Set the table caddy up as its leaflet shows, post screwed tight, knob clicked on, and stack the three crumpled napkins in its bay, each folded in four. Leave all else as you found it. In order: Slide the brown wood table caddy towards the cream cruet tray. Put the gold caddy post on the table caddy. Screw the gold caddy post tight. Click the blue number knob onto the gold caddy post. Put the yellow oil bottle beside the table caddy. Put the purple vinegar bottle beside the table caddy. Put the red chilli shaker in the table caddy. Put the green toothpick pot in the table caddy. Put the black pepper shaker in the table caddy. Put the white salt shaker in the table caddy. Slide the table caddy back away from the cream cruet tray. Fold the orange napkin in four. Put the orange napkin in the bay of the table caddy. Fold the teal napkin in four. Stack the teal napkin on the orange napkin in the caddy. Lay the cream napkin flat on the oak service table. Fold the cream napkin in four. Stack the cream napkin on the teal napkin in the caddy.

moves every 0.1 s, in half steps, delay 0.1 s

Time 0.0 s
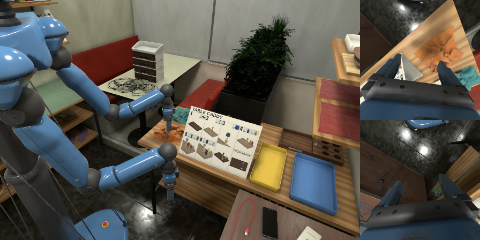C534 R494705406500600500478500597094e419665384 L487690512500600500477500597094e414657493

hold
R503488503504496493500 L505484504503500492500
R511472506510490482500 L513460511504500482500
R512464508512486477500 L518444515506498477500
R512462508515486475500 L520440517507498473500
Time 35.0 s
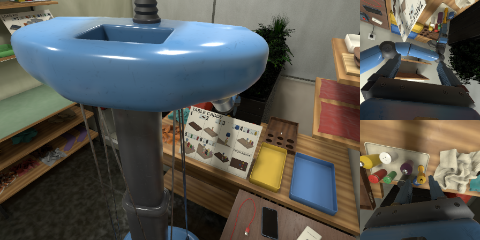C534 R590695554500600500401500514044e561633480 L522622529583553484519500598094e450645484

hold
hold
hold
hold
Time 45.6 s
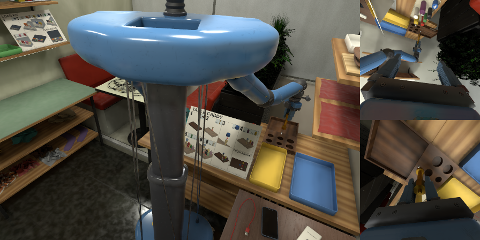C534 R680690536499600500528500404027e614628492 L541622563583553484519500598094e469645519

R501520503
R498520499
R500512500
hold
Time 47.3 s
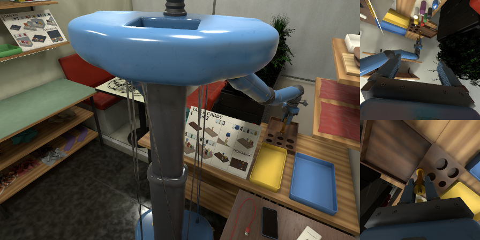C534 R680698537500600500528500404027e615626493 L541622563583553484519500598094e469645519

hold
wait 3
R499498497
hold
R500498500
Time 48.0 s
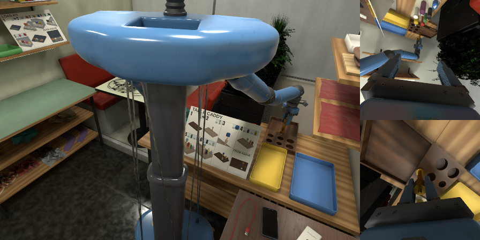C534 R680699536500600500528500404027e615626493 L541622563583553484519500598094e469645519

R500498500
hold
hold
R498502499
R498504499
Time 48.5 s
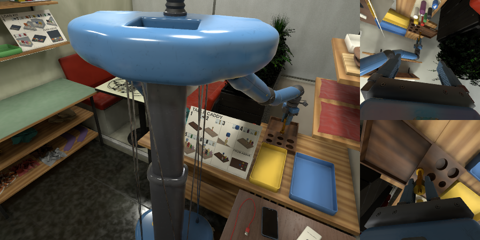C534 R680699536500600500528500404027e615626493 L541622563583553484519500598094e469645519

R500506500
hold
hold
hold
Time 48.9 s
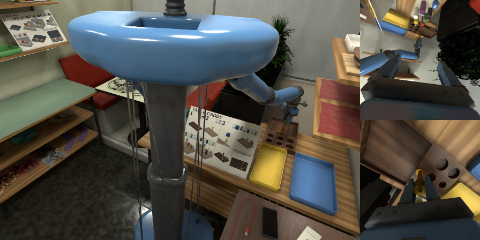C534 R680700536500600500528500404027e615626493 L541622563583553484519500598094e469645519

hold
R498500499
hold
R500504500
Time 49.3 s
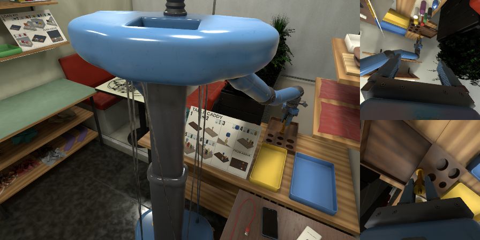C534 R680700536500600500528500404027e615626493 L541622563583553484519500598094e469645519

hold
hold
hold
R499506497500542500500
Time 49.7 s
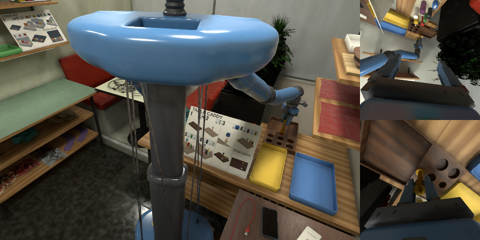C534 R680700537500600500528500404027e615625493 L541622563583553484519500598094e469645519

R499506497500586500500
R498506499500602500500
R498506499500598500500
R499504497502562501500
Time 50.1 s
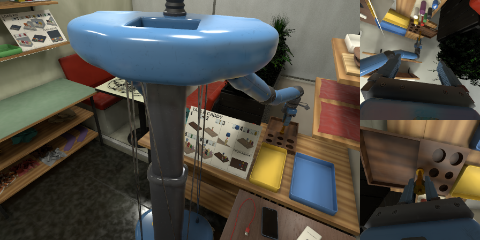C534 R680700537500600500477500403027e615625493 L541622563583553484519500598094e469645519

hold
hold
hold
R499504497502544501500
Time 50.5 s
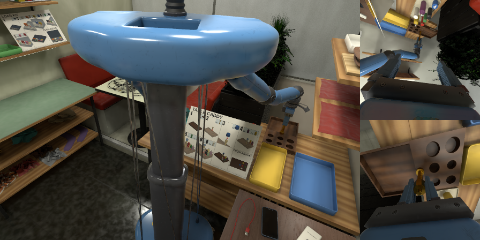C534 R680700537500600500452500412027e615625493 L541622563583553484519500598094e469645519

R499504497502588501500
R499504497502602501500
R499504497502596501500
R499504497502562501500
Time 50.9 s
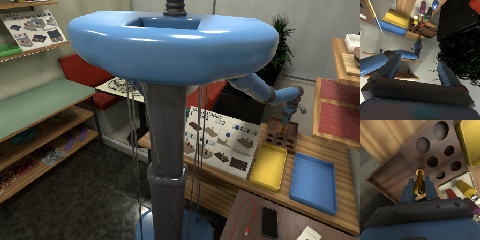C534 R680700537500600499415500447027e615625493 L541622563583553484519500598094e469645519

hold
hold
hold
R499504497502544501500
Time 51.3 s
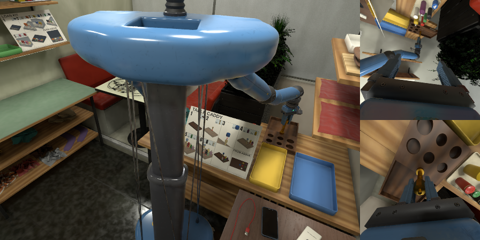C534 R680700537500600499404500472027e615625493 L541622563583553484519500598094e469645519

R499504497503588499500
R499504497503602499500
R497504497502604501500
R497504497502606501500
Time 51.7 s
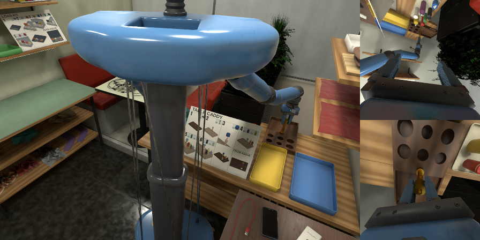C534 R681700537500600500403500523027e615625493 L541622563583553484519500598094e469645519

R497504497502604501500
R497504497502604501500
R497504497502604501500
R496504499502604501500
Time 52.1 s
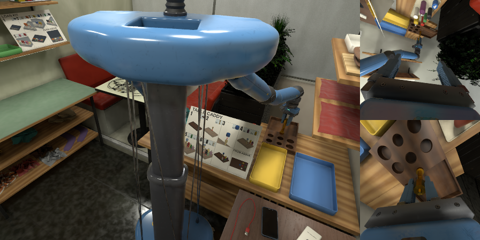C534 R681700537500600499456501590027e615625493 L541622563583553484519500598094e469645519

R496504499502604501500
R496504499502604501500
R496504499503604499500
R496504499503604499500
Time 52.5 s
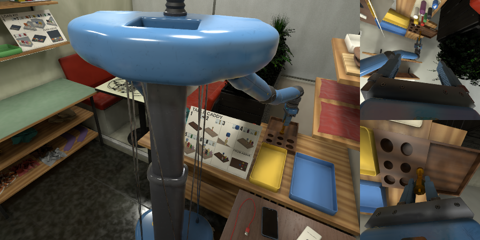C534 R681700536500600499523501597027e616625494 L541622563583553484519500598094e469645519

R496504499503604499500
R496504499503604499500
R498504499503604499500
R498504499503604499500
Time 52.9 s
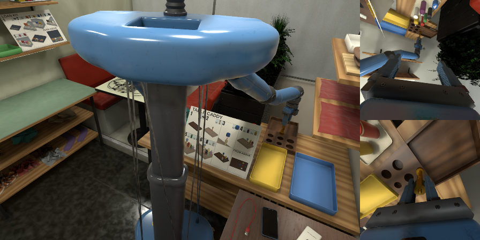C534 R681700536500600499585501553027e616625493 L541622563583553484519500598094e469645519

R497504501503604499500
R497504501503604499500
R498504499503598499500
R498502499503560499500
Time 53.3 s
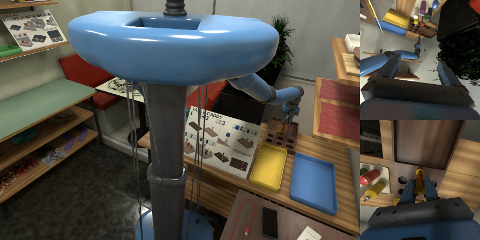C534 R680700536500600499595500468027e615625493 L541622563583553484519500598094e469645519

R498502499503522499500
hold
hold
R498504499500500500515
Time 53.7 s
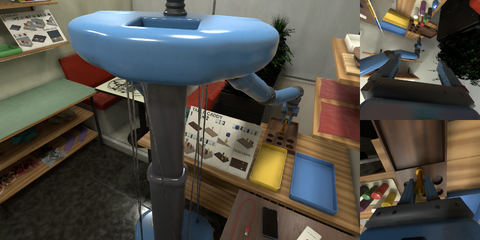C534 R680700536500600500588500452027e615626493 L541622563583553484519500598094e469645519

hold
hold
hold
hold
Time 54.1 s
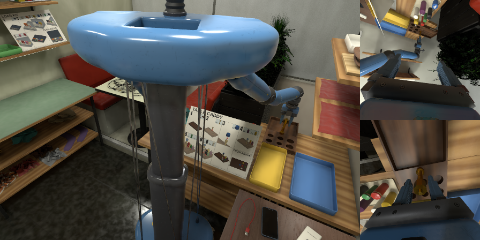C534 R680701536500600500588500452042e615625493 L541622563583553484519500598094e469645519

hold
R500498500
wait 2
R500500500500456500500
R500500500500412500500
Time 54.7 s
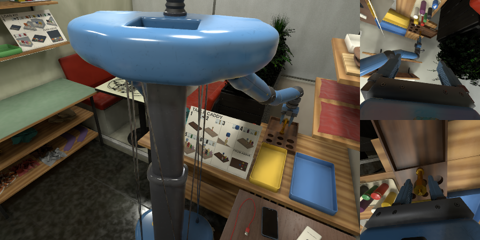C534 R680701536500600500588500452042e615625493 L541622563583553484519500598094e469645519

R500498500500398500500
R500498500500398500500
R498500499500398500500
R498500499500398500500
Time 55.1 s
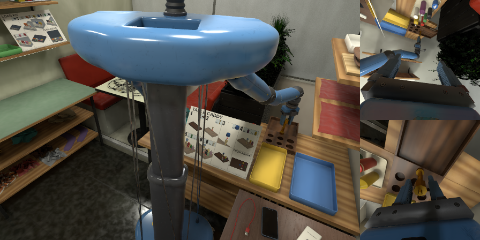C534 R680701537500600500598500521042e615625493 L541622563583553484519500598094e469645519

R500500500500398500500
R500498500500398500500
R501498498500396500500
R501500498500396500500
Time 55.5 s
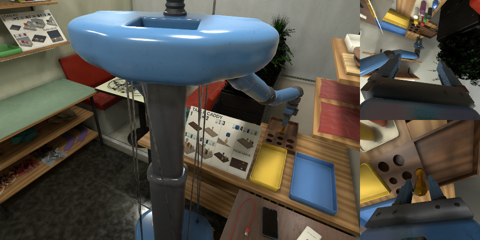C534 R680701536500600500546500589042e615626493 L541622563583553484519500598094e469645519

R500500500500398500500
R500498500500398500500
R500498500500398500500
R500500500500398500500
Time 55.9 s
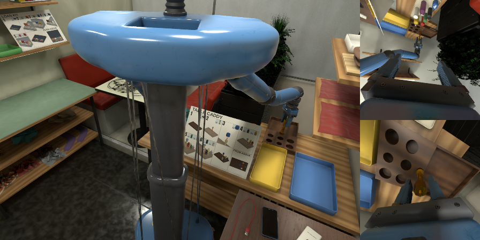C534 R680701536500600500479500598042e615626493 L541622563583553484519500598094e469645519

R498500499500396500500
R498498499498396499500
R501500498498398499500
R500500500500398500500
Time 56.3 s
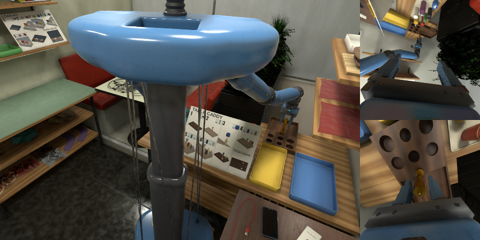C534 R680701536500600500416500554042e615626493 L541622563583553484519500598094e469645519

R500498500500398500500
R498498499500398500500
R500500500500398500500
R500500500500396500500
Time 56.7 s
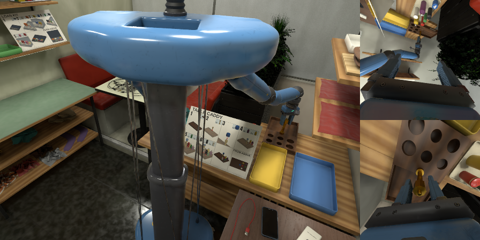C534 R680701536500600500402500479042e615626493 L541622563583553484519500598094e469645519

R500498500500396500500
R498500499500398500500
R499500497500398500500
R501500498500398500500
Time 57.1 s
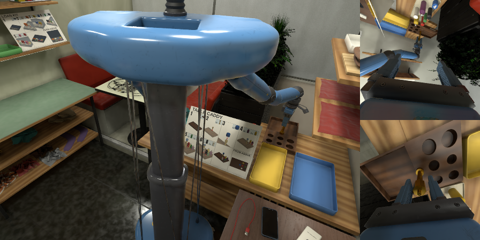C534 R680701536500600500446500416042e615625493 L541622563583553484519500598094e469645519

R500498500500398500500
R500498500500404500500
R500500500500440500500
hold
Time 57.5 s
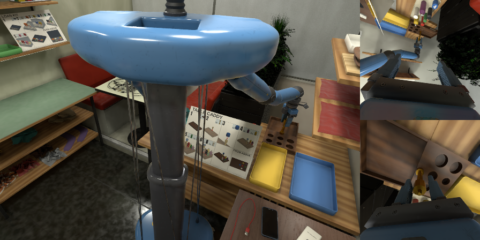C534 R680701536500600500524500403042e615625493 L541622563583553484519500598094e469645519

hold
hold
R500498500500500500460
R500500500500500500460
R498500499500500500460
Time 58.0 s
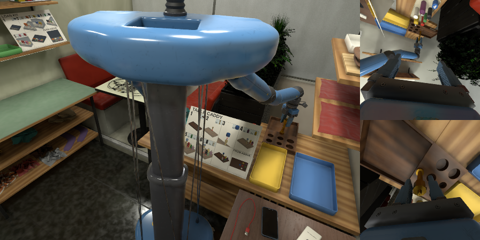C534 R680701536500600500528500404042e616625493 L541622563583553484519500598094e469645519

hold
R500498500500500500469
hold
hold
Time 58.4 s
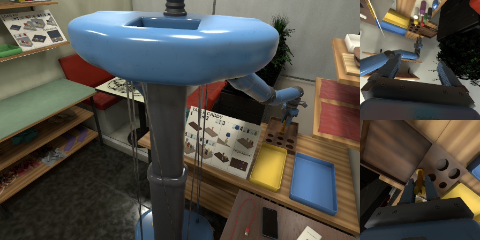C534 R680701536500600500528500404027e615625493 L541622563583553484519500598094e469645519

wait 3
R500500500
R500502500
hold
hold
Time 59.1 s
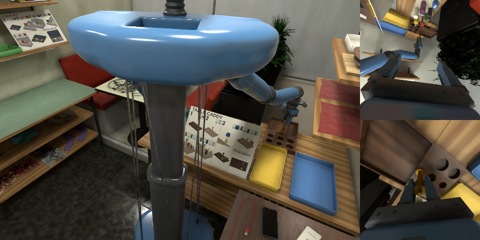C534 R680701536500600500528500404027e616625493 L541621563583553484519500598094e469645519

hold
R501502498501544498500
R501502498501588498500
R500502500500602500500
R501502498500602500500
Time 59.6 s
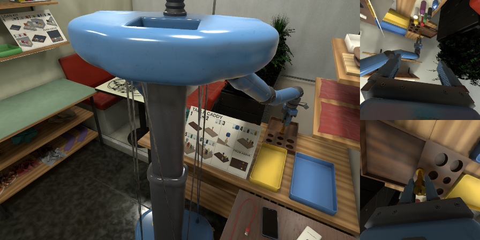C534 R680701537500600500496500400027e615625493 L541622563583553484519500598094e469645519

R501502498500604500500
R501502498502604501500
R499502497502602501500
R499502497502602501500
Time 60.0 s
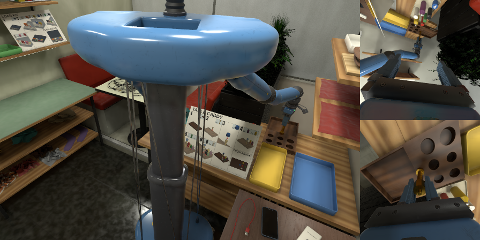C534 R680701537500600499426500432027e616625493 L541622563583553484519500598094e469645519

R499502497502604501500
R499502497502604501500
R499502497502602501500
R497502497502602501500
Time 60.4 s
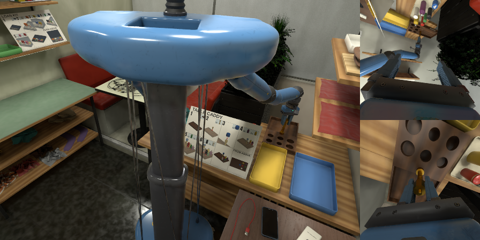C534 R680701537500600499400500504027e616624494 L541622563583553484519500598094e469645519

R497502497502604501500
R497502497502604501500
R497502497502602501500
R497502497502596501500
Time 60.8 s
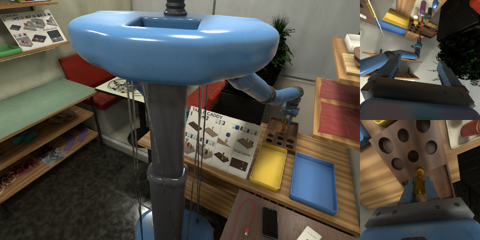C534 R681701537500600500433500574027e616625493 L541622563583553484519500598094e469645519

R497502497502560501500
R496502499502520501500
hold
hold
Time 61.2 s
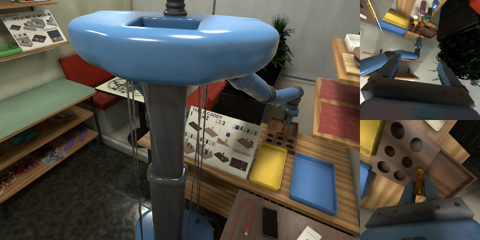C534 R681701537500600499472501596027e616624493 L541622563583553484519500598094e469645519

R496504499
R494506498
R494508498
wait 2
R496508499502542501500
R496508499502580501500
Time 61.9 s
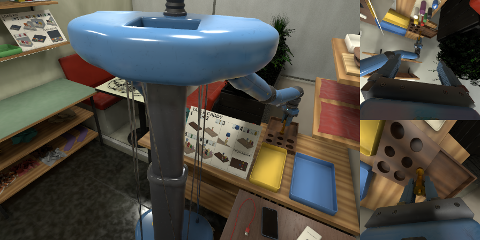C534 R681701537500600499485501599027e616624494 L541622563583553484519500598094e469645519

R496508499502558501500
R496508499502520501500
hold
hold
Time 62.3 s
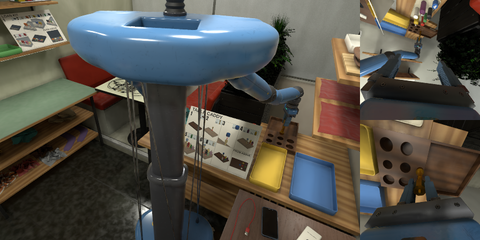C534 R681701536500600499512501599027e616624494 L541622563583553484519500598094e469645519

R496508499502542501500
R496508499502578501500
R496508501502558501500
hold
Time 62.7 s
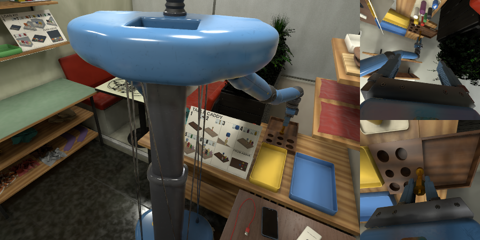C534 R681701536500600499545501589027e616624494 L541622563583553484519500598094e469645519

hold
hold
R496508501502544501500
R496508501502580501500
